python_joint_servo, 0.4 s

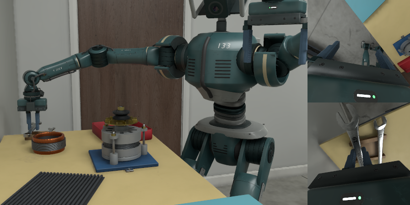R joints 94 67 -122 46 -69 72 108, 445 -643 40, 1 0 -100, -73 68 -1, 20. L joints 141 52 -122 84 -62 103 -154, 455 352 356, 0 0 -100, 0 -100 0, 110. Torso joints 360. Base. Camera 1206 612 381, -77 -61 -17, -62 78 1
right.servo_j([1.649, 1.163, -2.121, 0.807, -1.203, 1.248, 1.893])
right.gripper.move(0.020)
left.servo_j([2.459, 0.910, -2.138, 1.460, -1.086, 1.802, -2.687])
left.gripper.move(0.110)
torso.move(0.360)
base.move(0.000, 0.000, 0.000)

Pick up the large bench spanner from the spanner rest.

right.servo_j([1.908, 1.283, -2.164, 1.133, -1.366, 1.362, 1.571])
right.gripper.move(0.000)
left.servo_j([2.458, 0.913, -2.139, 1.464, -1.087, 1.799, -2.685])
torso.move(0.362)
